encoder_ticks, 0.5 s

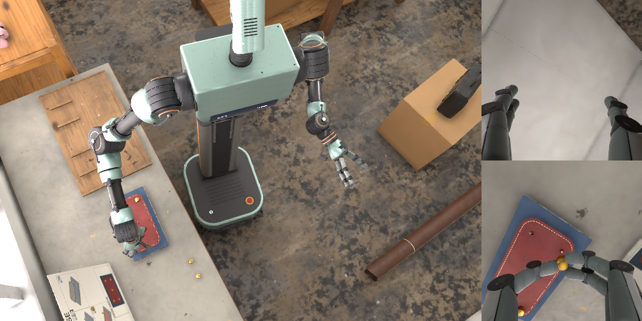R joints -15 43 90 42 -75 46, 342 -478 923, 1 -1 -100, 70 -71 1, 8, tips 0 -14 129, 12 12 131, -12 12 131. L joints -48 25 136 -58 -40 19, 386 370 1171, 90 36 -23, -43 78 -45, 126, tips 0 75 145, 12 -74 147, -12 -74 147. Torso joints 945. Base. Camera 694 -281 2539, -33 17 -93, 31 95 7
1881,2534,3075,2524,1194,2567,8,0,-14,129,12,12,131,-12,12,131,1500,2332,3599,1386,1590,2259,126,0,75,145,12,-74,147,-12,-74,147,945,0,0,2048

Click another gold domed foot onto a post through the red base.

1899,2518,3048,2519,1190,2543,0,0,-6,125,12,5,126,-12,4,126,1501,2332,3599,1386,1590,2259,126,0,75,145,12,-74,147,-12,-74,147,945,0,0,2048
